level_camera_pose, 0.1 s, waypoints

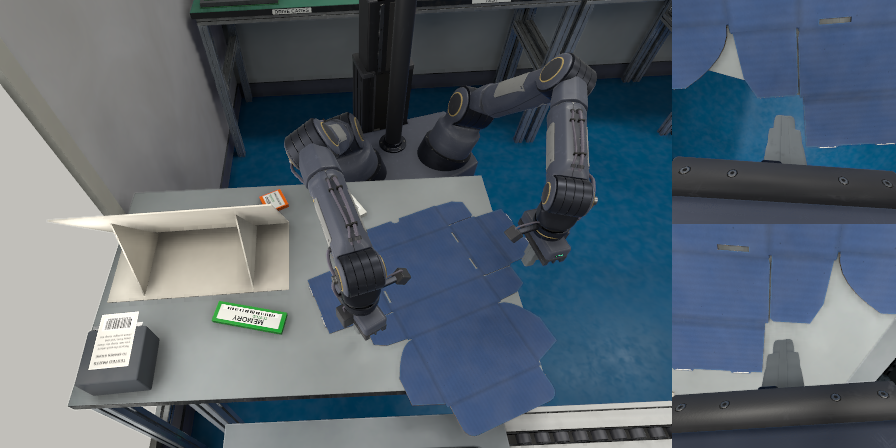R 18 845 352, 0 100 -1, 51 -1 -86, 0. L 403 847 505, 0 100 0, -22 0 98, 0. Base. Camera 891, -3 81 59, 100 4 0
R504711338500600499551499414000 L601712376500600500478500598000 B500500500

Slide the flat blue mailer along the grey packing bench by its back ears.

R504719337500600500551500414000 L600719376501600500478500598001
